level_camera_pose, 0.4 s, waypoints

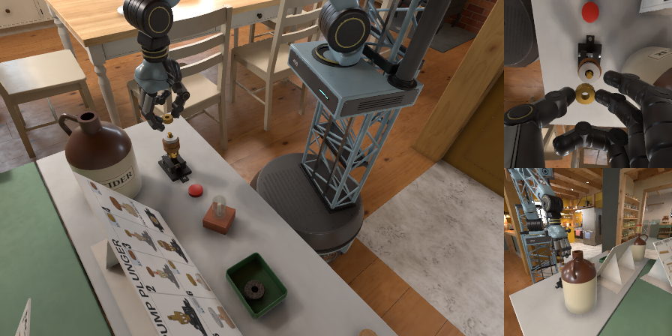R -209 560 735, 1 100 0, -79 1 -61, 27, tips 0 -30 175, 30 30 178, 0 20 178, -30 -25 119. Camera 767, 5 72 69, 100 -7 0
R448640434501600500421501439027t500500500i500500500m500500500r500500500

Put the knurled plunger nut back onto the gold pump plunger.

R448641434501600501422501438012t500504499i500499500m500492497
